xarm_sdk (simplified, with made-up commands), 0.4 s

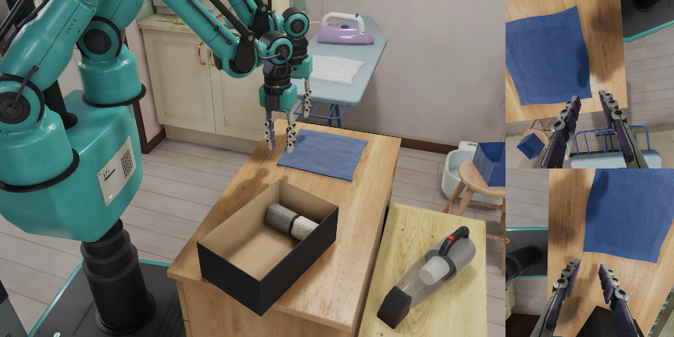R 499 153 85, 5 -1 -100, 97 -23 5, 38. L 516 345 84, 5 -1 -100, -99 13 -5, 38. Camera 670 -848 715, -20 80 -57, 98 22 -4
right.set_servo_cartesian([498.6, 152.7, 84.5, 177.2, 0.1, 76.9])
right.set_gripper_position(280)
left.set_servo_cartesian([516.1, 345.0, 84.0, -177.1, -0.3, -97.4])
left.set_gripper_position(280)

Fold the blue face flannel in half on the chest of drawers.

right.set_servo_cartesian([496.7, 175.4, 39.9, 177.0, -0.1, 79.3])
left.set_servo_cartesian([530.3, 356.6, 38.7, -177.1, -0.4, -100.4])
